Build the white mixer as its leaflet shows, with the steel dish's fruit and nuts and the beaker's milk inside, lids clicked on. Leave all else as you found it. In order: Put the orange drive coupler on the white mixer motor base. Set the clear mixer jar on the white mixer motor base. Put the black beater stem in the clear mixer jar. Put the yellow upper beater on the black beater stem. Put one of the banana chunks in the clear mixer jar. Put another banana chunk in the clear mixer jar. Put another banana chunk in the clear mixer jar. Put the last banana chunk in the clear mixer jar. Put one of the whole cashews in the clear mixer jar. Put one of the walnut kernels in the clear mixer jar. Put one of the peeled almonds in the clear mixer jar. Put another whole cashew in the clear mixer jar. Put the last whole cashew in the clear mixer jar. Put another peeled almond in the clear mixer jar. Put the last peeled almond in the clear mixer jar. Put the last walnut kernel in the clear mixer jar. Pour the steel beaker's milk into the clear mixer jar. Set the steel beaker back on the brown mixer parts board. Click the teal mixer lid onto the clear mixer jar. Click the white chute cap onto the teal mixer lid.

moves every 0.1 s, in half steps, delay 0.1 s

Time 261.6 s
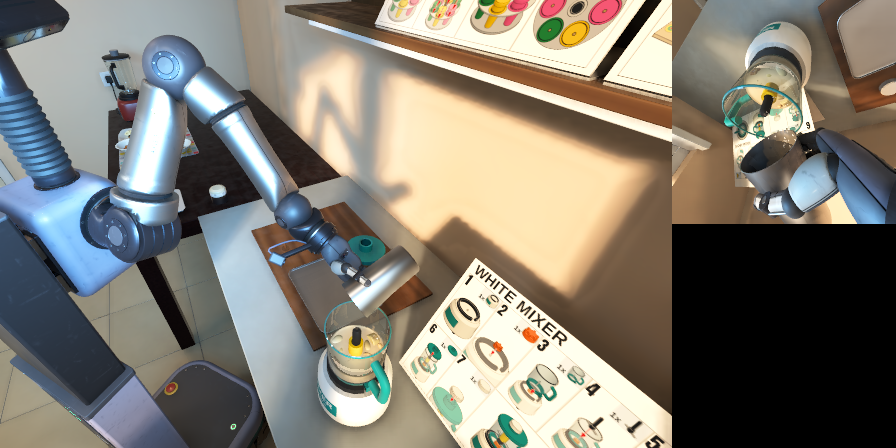C539 R515611342561491421540590520055t512506604i517573605m503573605r489574602e438534390

hold
hold
hold
hold
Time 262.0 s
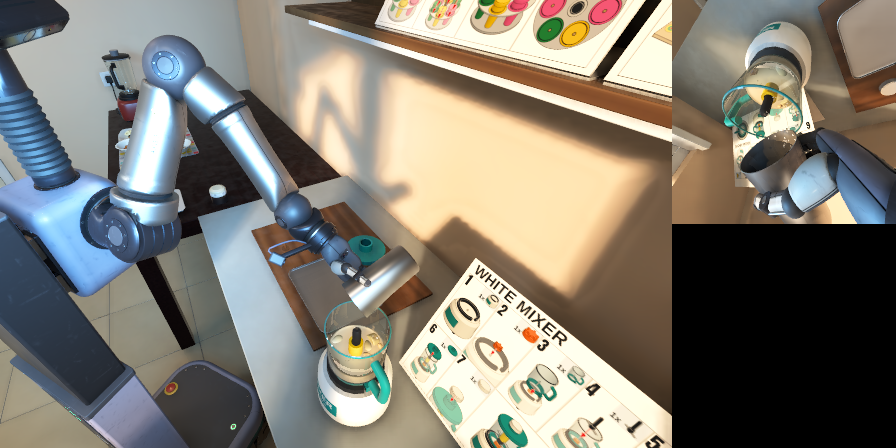C539 R515611342561491421540590520055t512506604i517573605m503573605r489574602e438534390

hold
hold
hold
hold
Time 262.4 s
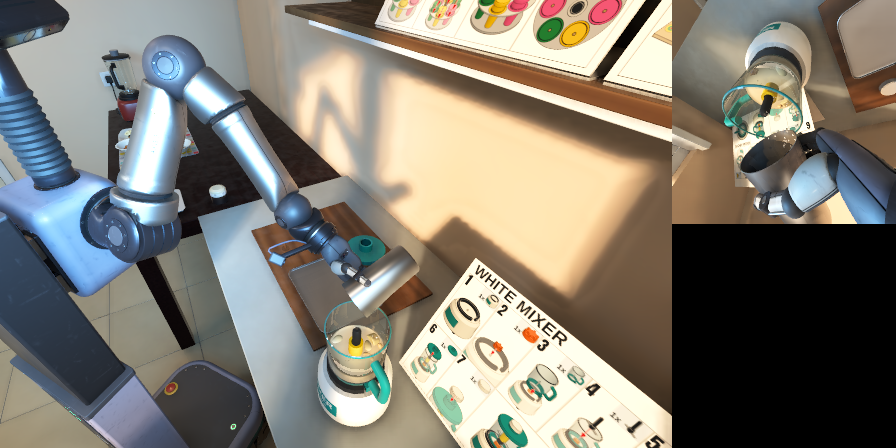C539 R515611342561491421540590520055t512506604i517573605m503573605r489574602e438534390

hold
hold
Re501498492
Re502492476
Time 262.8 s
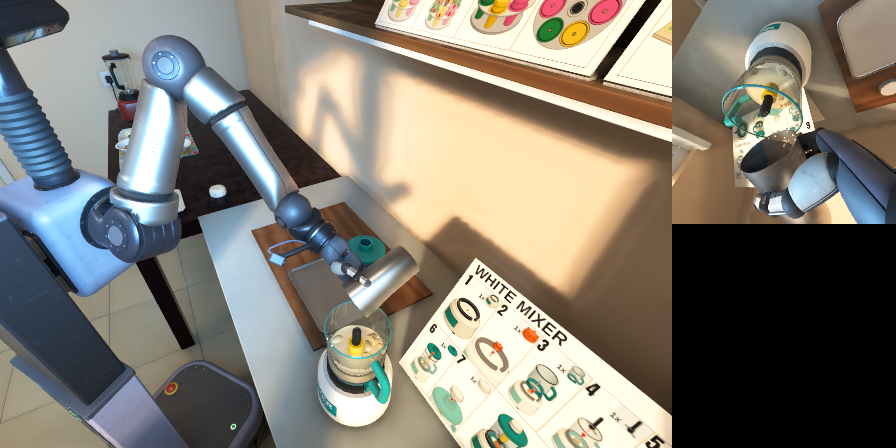C539 R515611342561490421539590520055t512506604i517573605m503573605r489574602e438534390

Re505488460
R500498502498500504500e505490462
R502498502493500513500e503498488
R506500504488502523500
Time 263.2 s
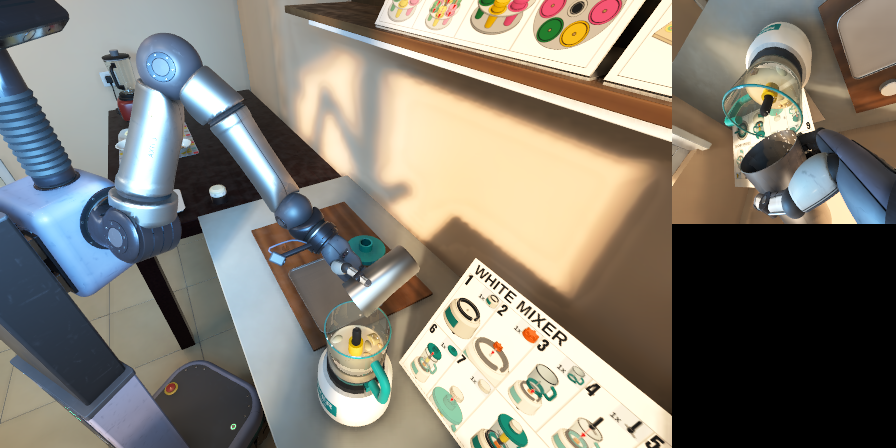C539 R515611342561491421537591519055t512506604i517573605m503573605r489574602e439532385

R509500507483502531500
R511502509481500537500e503538587
R515502513481498539500e508538573
R517502511481498541500e516520525
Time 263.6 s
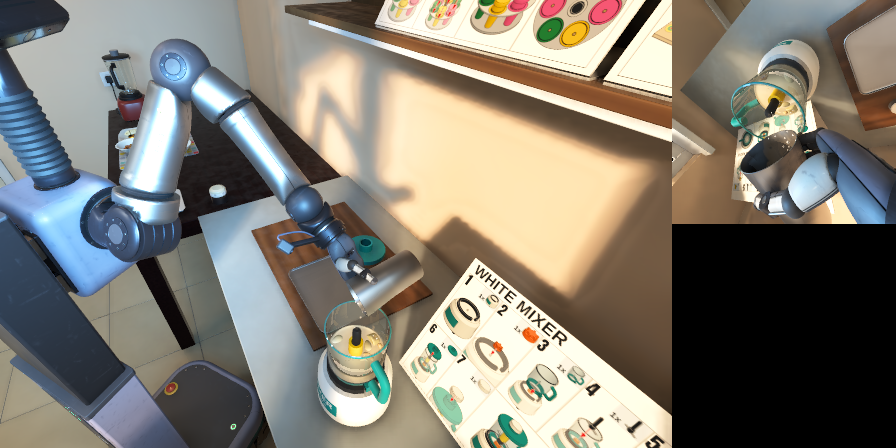C539 R517612343562495422519598509055t512506604i517573605m503573605r489574602e439537397

R517504509481498541500
R513506509480500543500
R511504507478500544500
R509502509478500544500
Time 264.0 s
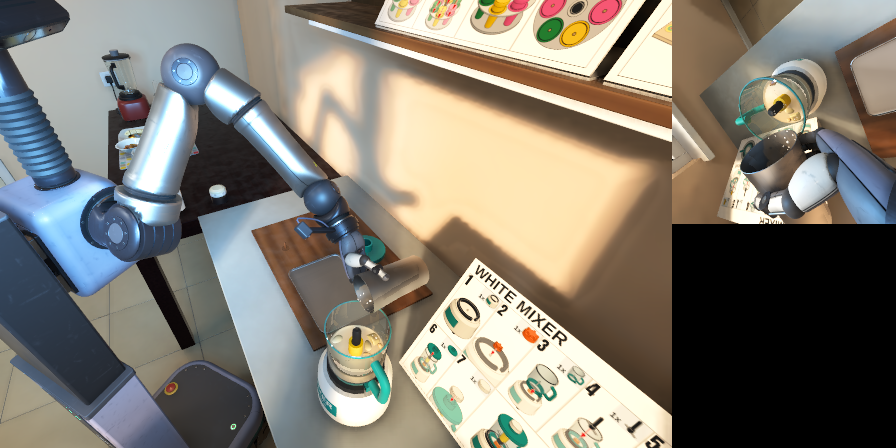C539 R520613344563500422498600499055t512506604i517573605m503573605r489574602e443537394

R509502509478500544500
R509502509478500544500
R509502507478500542500
R509502507478500542500
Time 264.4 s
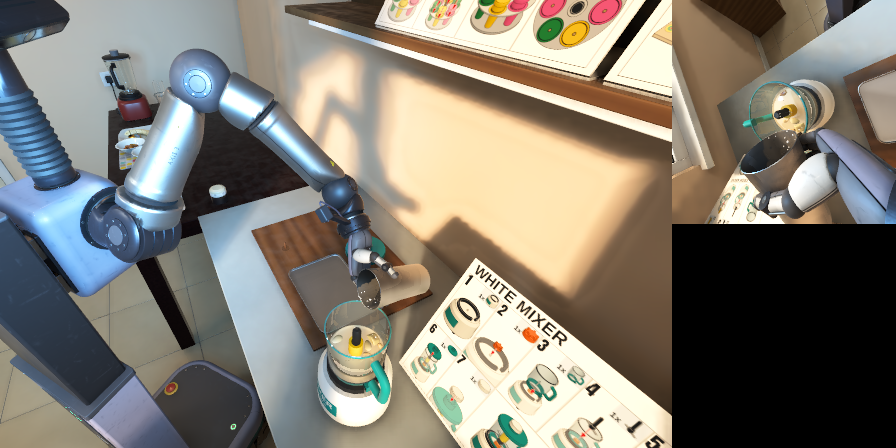C539 R522614346562507422470594485055t512506604i517573605m503573605r489574602e451538384

R511502507478500542500
R509494509483500535500
R503482508488500523500
R492476519493496511500
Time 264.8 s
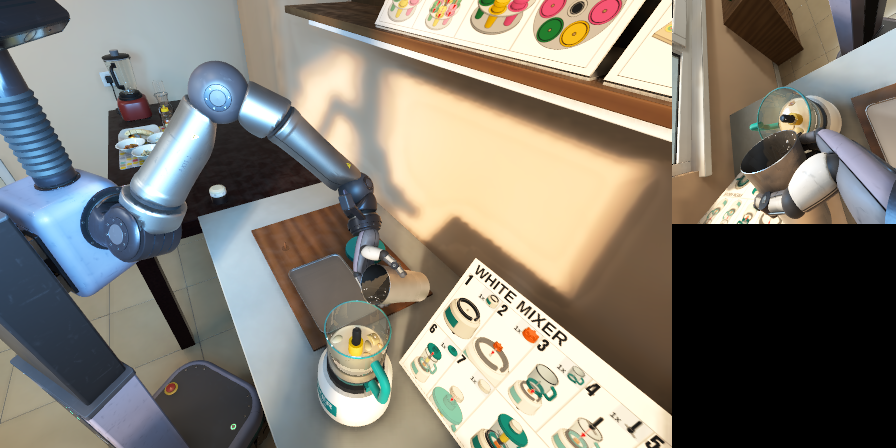C539 R524614347560512421451584476055t512506604i517573605m503573605r489574602e456542383

R481482539496492506500
R469494564493484507500
R461508585491476511500e475494534
R456520599489470515500
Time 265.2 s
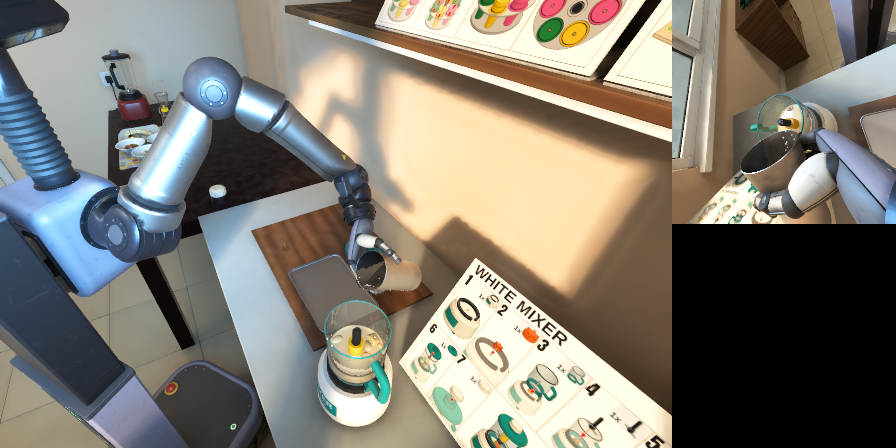C539 R520612356565512425449580469055t512506604i517573605m503573605r489574602e452540387

R451528608487464517500
R449530608485462517500
R449532608483460517500
R450532602481458516500
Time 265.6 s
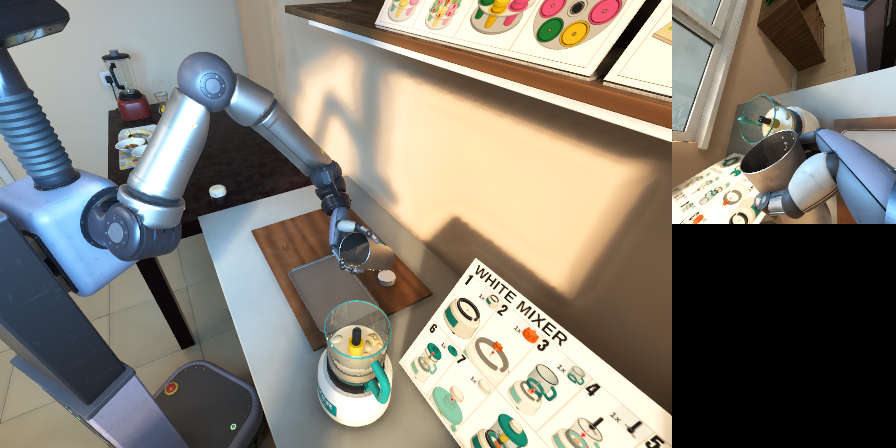C539 R513617374578513439450572451055t512506604i517573605m503573605r489574602e447541396

R452532598479458516500
R454532595479458516500
R456530591479460514500
R459530589477458514500
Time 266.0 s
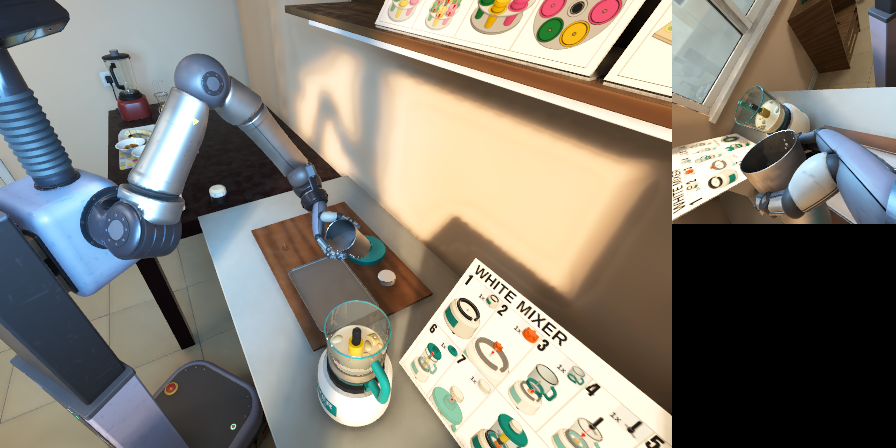C539 R507622389588514455457562434055t512506604i517573605m503573605r489574602e443543404

R459528587477458512500e472524546
R459528587477458510500e472526544
R459528587477458508500
R459528587475458508500e475530540
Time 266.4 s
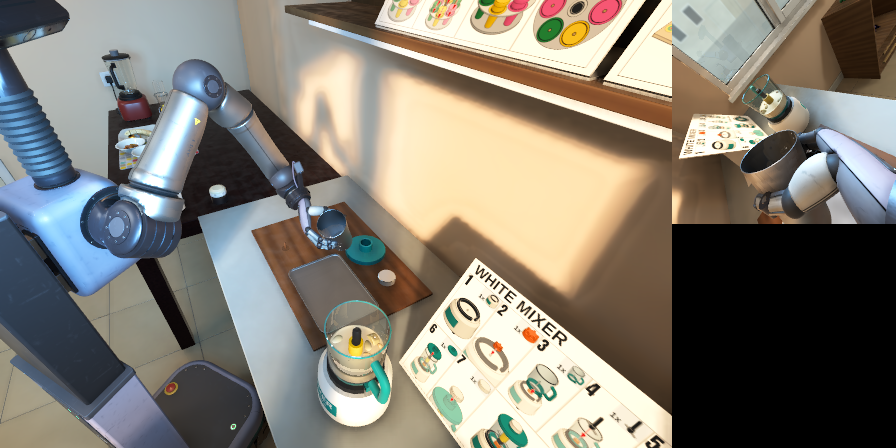C539 R500628406596516478473548416055t512506604i517573605m503573605r489574602e436548414

R459528587473458506500e477532540
R459530587473460506500
R459530589476460504500
R458530591476458502500
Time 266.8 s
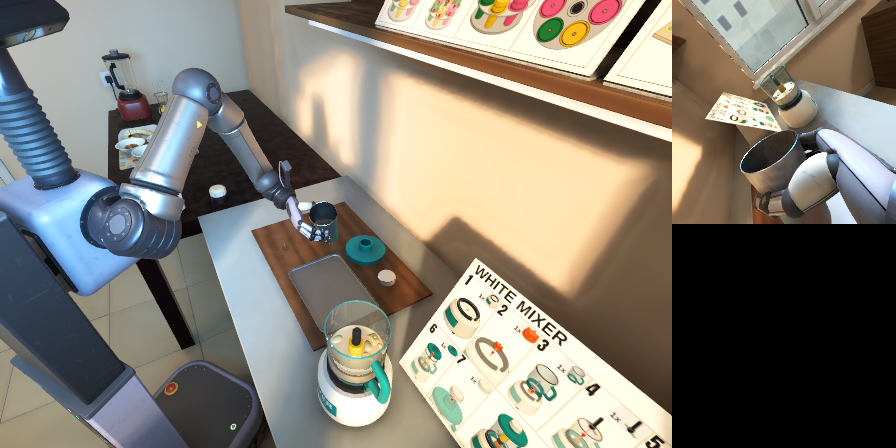C539 R495633420598518496490535407055t512506604i517573605m503573605r489574602e433552419

R458530593474458500500e481540533
R456532597474458500500e492544529
R456534599474458498500e504548526
R455534603474458498500e508552527
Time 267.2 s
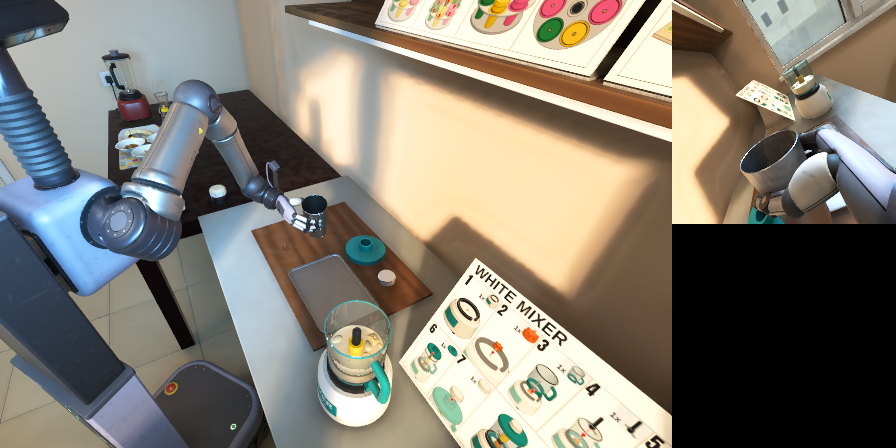C539 R487639438596520519515519403055t512506604i517573605m503573605r489574602e430561426

R455536603476460496500e506558529
R456536601478464494500e504560526
R458536593482468495500e502560524
R463536585486474495500e496562524
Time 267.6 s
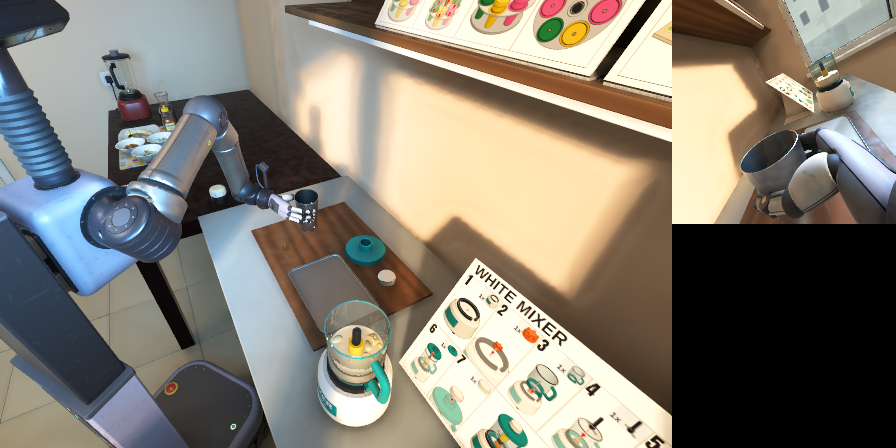C539 R481644454591521535534507406055t512506604i517573605m503573605r489574602e430568430

R466536575488480495500e501560518
R471536564492486497500e503560516
R476536554e499558514
R483536541e495552512
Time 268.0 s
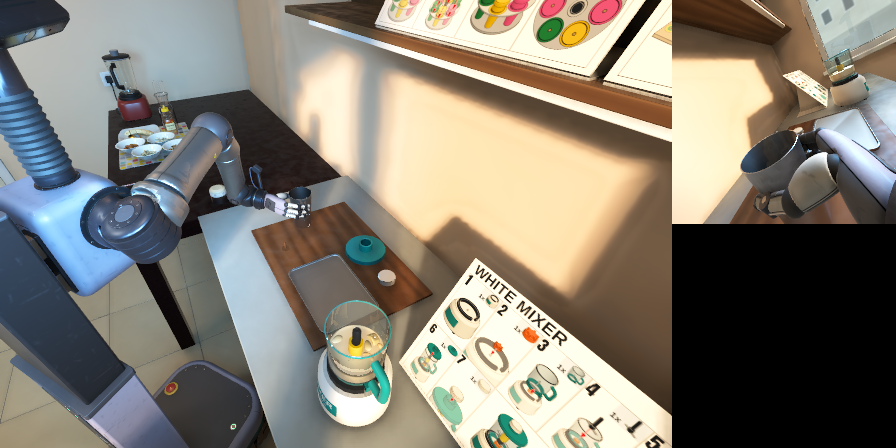C539 R475651468588522543544500410055t512506604i517573605m503573605r489574602e431581434

R486538527e495550510
R491534513e496538506
R496526506
R498518500
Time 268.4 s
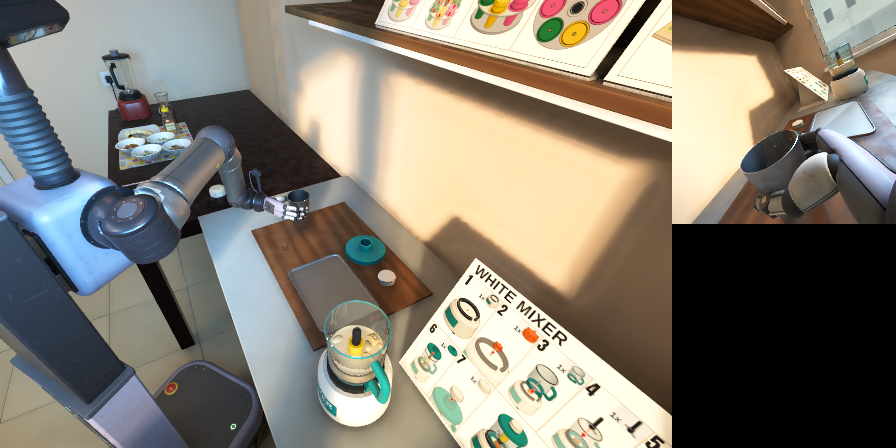C539 R474657472587522544545500411055t512506604i517573605m503573605r489574602e430589435

hold
R498504498
hold
hold
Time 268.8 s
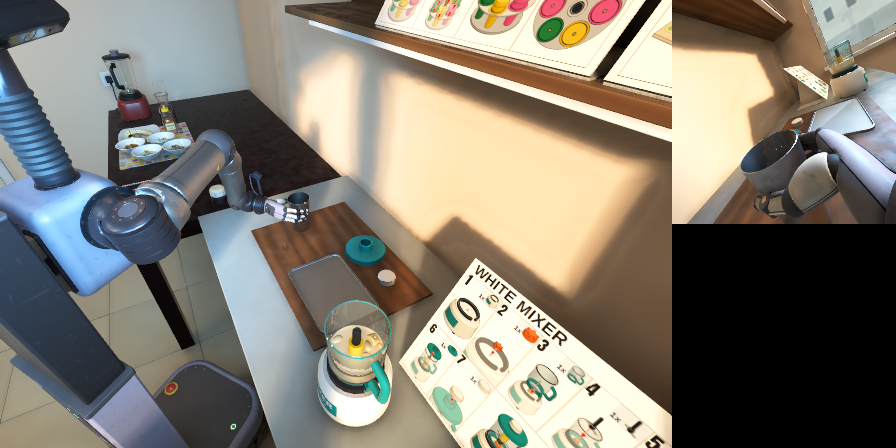C539 R474659471587522544545500411055t513506604i517573605m503573605r489574602e429590435

R498502500500498500500t500521497i500487499m500492499r500497500
R498500500500496500500t499500500i499500500m500499500r499500500
R498500498t500499500i500502500m500502500r500502500
R498500498500496500500t500498500i500502500m500503500r500503500
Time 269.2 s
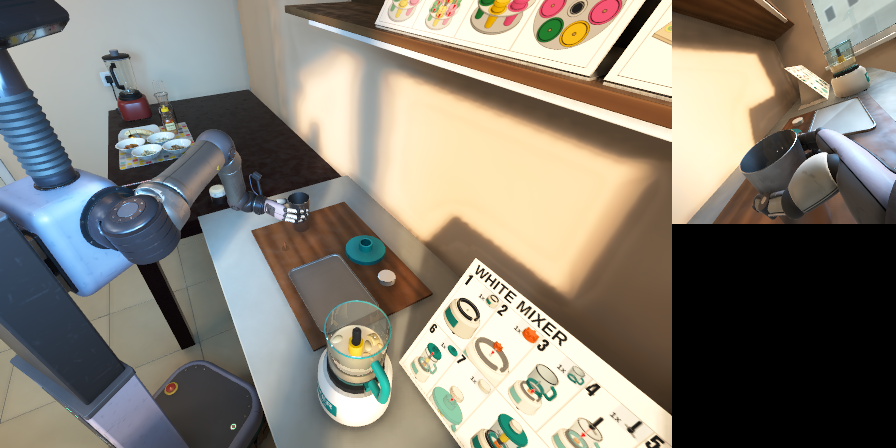C539 R474659472587522545546500411059t513503604i517575605m503575605r489575602e429589435

R500500498500496500500t500498500i500503500m500504500r500504500
R496498498500496500500t500492500i500507500m500507500r500508500
R483498491t500485499i500511500m500513500r501510500
R465496481t500488499
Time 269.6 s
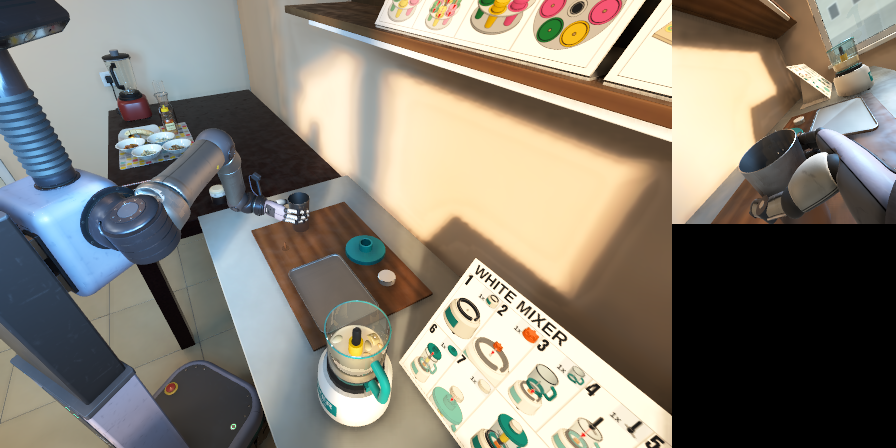C539 R473659471586522547548500412076t513495604i517583605m503583606r489584603e429589435

R452484474t500494499i500506499r501506500e498478498
R450468472e506468495
R462452475500498500500e513452489
R482438476t500501500e509442487
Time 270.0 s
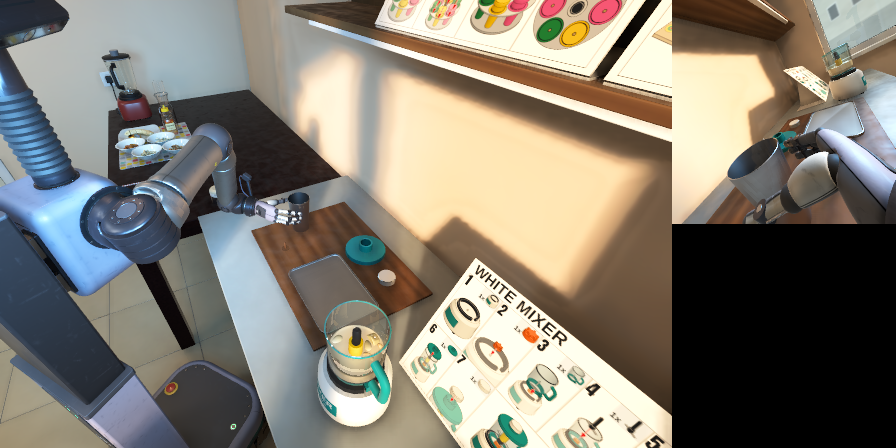C539 R466656467585522547548500412081t513489603i517589604m503589605r490590603e429586435

R506422478500496500500e516424477
R526408478500496498500
R538404479e511406463
R538412479500498500500
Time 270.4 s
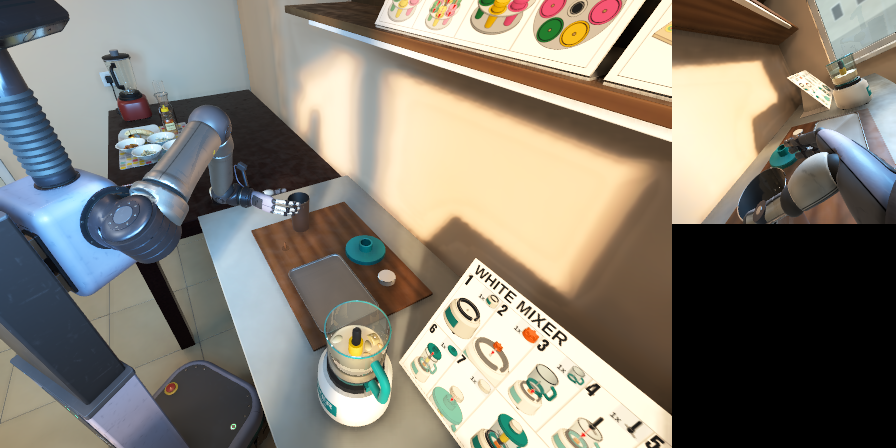C539 R468642464584522549551500414081t513490603i517589604m503590605r490590603e432570430

R527440486500498500500
hold
R504488498
R500496500
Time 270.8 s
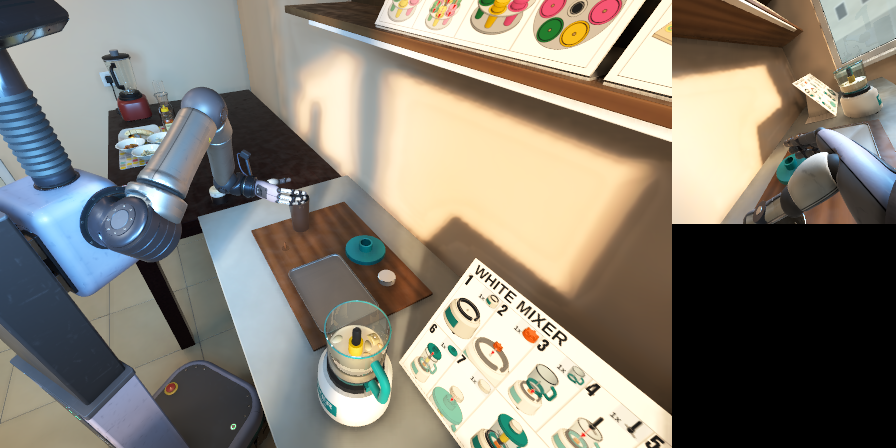C539 R472634462584522550552500414081t513490603i517589604m503590605r490590603e432563426

hold
hold
hold
hold
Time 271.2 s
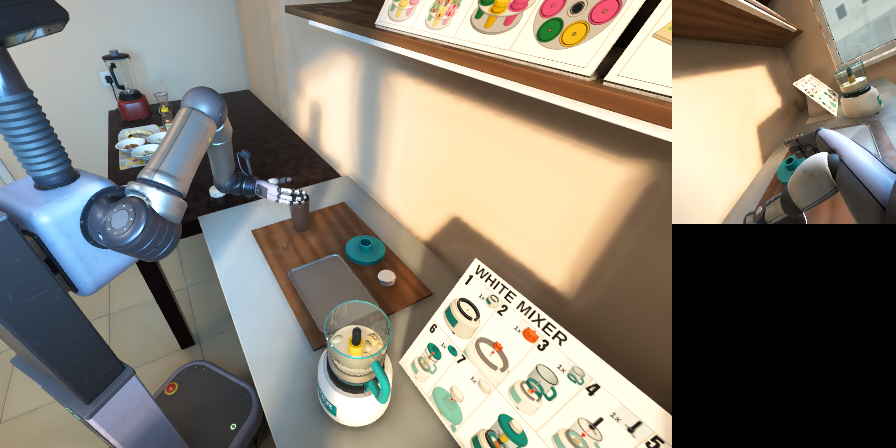C539 R472634462584522550552500414081t513490603i517589604m503590605r490590603e432563426

R500500498
hold
hold
hold
